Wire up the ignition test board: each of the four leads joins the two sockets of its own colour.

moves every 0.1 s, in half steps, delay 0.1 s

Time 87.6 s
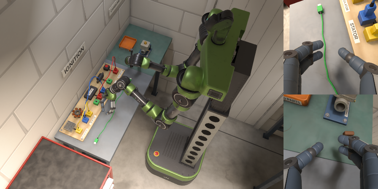C557 R510891576528570566596473488028t500477645i512522646m488522647e595868534 L463891465475571434422526557028t500523646i512478647m488478647e558868442

R511508512524500490500 L501508484476502510500
hold
L501500496495500503500
hold
hold
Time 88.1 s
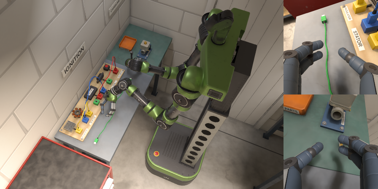C557 R512892578531559574594470485028t500477645i512522646m488522647e596868533 L463892462471560425421530554028t500523646i512478647m488478647e560869441

hold
B500501500
B498509500
B494523499
B491537498
B489548498
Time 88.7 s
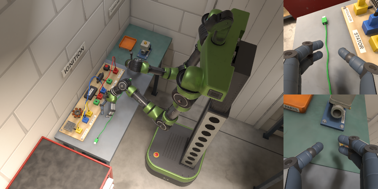C557 R512893575531560574594470485028t500477645i512522646m488522647e596868529 L463892459471559425421530554028t500523646i512478647m488478647e559869437

B487555499
B486556499
B487552498
R504502507500500500500 B490544498
R504502507 B493532499
